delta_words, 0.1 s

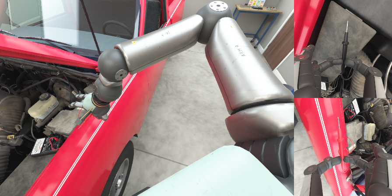R -232 430 302, -54 82 22, -76 -58 31, 3, tips 0 -13 128, 23 78 145, 0 8 130, -23 88 140. L -602 556 -32, 17 99 4, -97 17 -16, 2, tips 0 12 129, 23 -78 145, 0 -8 130, -23 -77 145. Base. Head -25 48. Camera 1644, 0 74 67, 100 0 0

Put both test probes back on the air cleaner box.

R right 1 down 1 tipaway 0 close 3t500508495i500500500m500487492r500501499 L right 1 down 20 near 11 tipnear 1 cw 5 close 2t500493496i500500500m500514491r500500500 B500500500
